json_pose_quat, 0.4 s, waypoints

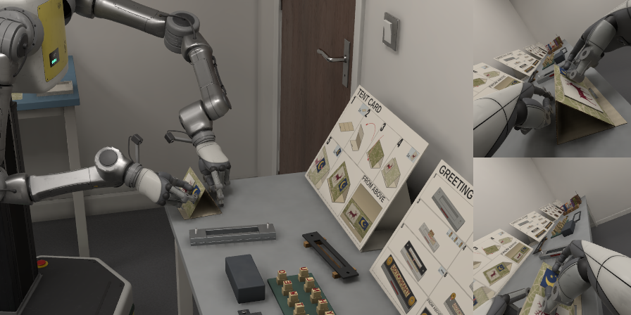R 561 -325 56, 86 36 -37, 38 -93 -2, 18, tips 16 28 123, 17 76 124, 7 49 68, -11 46 60. L 600 -237 0, 7 -20 -98, -59 78 -20, 0, tips 27 -85 102, 31 -114 132, 5 -44 70, -11 -41 63. Base. Camera 831 -2086 969, -8 91 -42, 100 9 -1
{"right": {"position": [0.561, -0.325, 0.056], "rotation": [0.115, -0.814, -0.155, -0.547], "gripper": 0.018, "thumb": [0.016, 0.028, 0.123], "index": [0.017, 0.076, 0.124], "middle": [0.007, 0.049, 0.068], "ring": [-0.011, 0.046, 0.060]}, "left": {"position": [0.600, -0.237, 0.000], "rotation": [0.004, -0.311, 0.944, -0.107], "gripper": 0.000, "thumb": [0.027, -0.085, 0.102], "index": [0.031, -0.114, 0.132], "middle": [0.005, -0.044, 0.070], "ring": [-0.011, -0.041, 0.063]}, "base": [0.000, 0.000, 0.000]}

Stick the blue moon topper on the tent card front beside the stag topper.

{"right": {"position": [0.548, -0.330, 0.057], "rotation": [0.114, -0.814, -0.155, -0.548], "gripper": 0.003, "thumb": [0.019, 0.043, 0.118], "index": [0.019, 0.060, 0.118]}, "left": {"position": [0.604, -0.234, 0.012], "rotation": [0.005, -0.310, 0.945, -0.105], "index": [0.031, -0.118, 0.131], "middle": [0.006, -0.043, 0.070]}}
